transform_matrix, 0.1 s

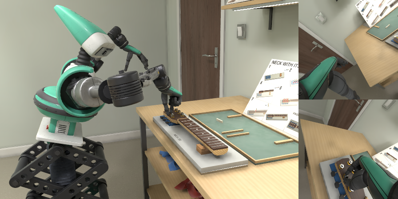R 471 -132 66, -1 0 -100, 81 59 0, 2, tips 14 34 125, 16 58 125, 6 44 63, -10 42 56, -22 41 51. L 403 230 224, 0 0 -100, -100 0 0, 96, tips 15 12 123, 21 -106 124, 4 -106 125, -13 -107 122, -28 -104 102. Base. Camera 88 -1277 432, 24 94 -25, 97 -26 -5
right matrix: -0.587 0.810 -0.006 0.471 0.810 0.587 0.001 -0.132 0.004 -0.004 -1.000 0.066; gripper: 0.002; thumb: 0.014 0.034 0.125; index: 0.016 0.058 0.125; middle: 0.006 0.044 0.063; ring: -0.010 0.042 0.056; little: -0.022 0.041 0.051
left matrix: 0.002 -1.000 0.000 0.403 -1.000 -0.002 0.003 0.230 -0.003 0.000 -1.000 0.224; gripper: 0.096; thumb: 0.015 0.012 0.123; index: 0.021 -0.106 0.124; middle: 0.004 -0.106 0.125; ring: -0.013 -0.107 0.122; little: -0.028 -0.104 0.102
base: 0.000 0.000 0.000

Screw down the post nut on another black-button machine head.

right matrix: -0.155 0.988 -0.005 0.472 0.988 0.155 0.004 -0.132 0.004 -0.004 -1.000 0.066; gripper: 0.000; thumb: 0.018 0.051 0.120; index: 0.018 0.044 0.120; middle: 0.006 0.045 0.062; ring: -0.011 0.044 0.055; little: -0.022 0.042 0.050
